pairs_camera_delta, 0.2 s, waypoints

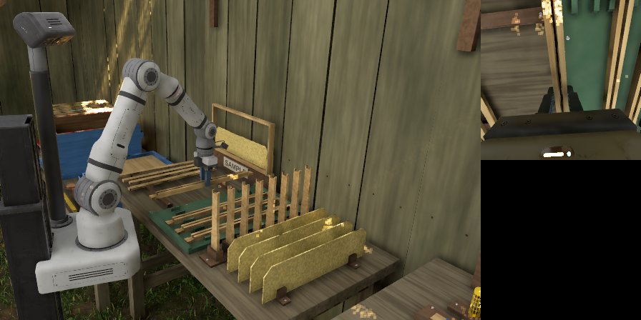R -143 90 1666, -4 93 35, 59 30 -75, 24. Base. Camera 748, 3 -94 -34

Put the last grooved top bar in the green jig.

position x=+29 y=+21 z=-34 rotation rx=-0.2 ry=+0.1 rz=-0.1 grip=-24 | base forward=+0 left=+0 turn_left=+0.0
